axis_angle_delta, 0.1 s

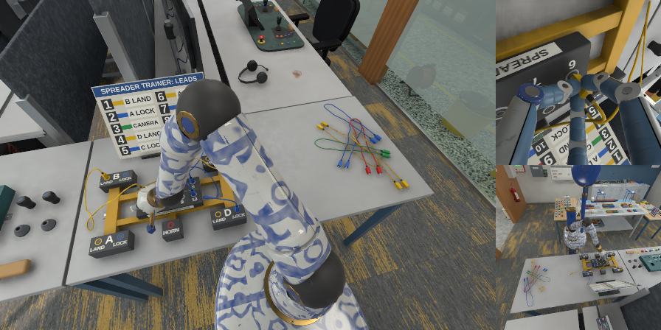R 428 404 875, 38 54 -75, 43 62 66, 4, tips 0 -5 144, 11 5 146, -11 5 146. Base. Camera 10 133 1584, 57 -13 -81, -23 -97 0

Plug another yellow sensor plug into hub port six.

position: 0.0 0.0 -0.9; rotation: -0.64 0.76 0.09 0.4; gripper: 1.0; thumb: 0.0 0.7 -0.3; index: -3.0 -1.0 -2.1; middle: 3.0 -0.9 -2.0
base: 0.0 0.0 0.0
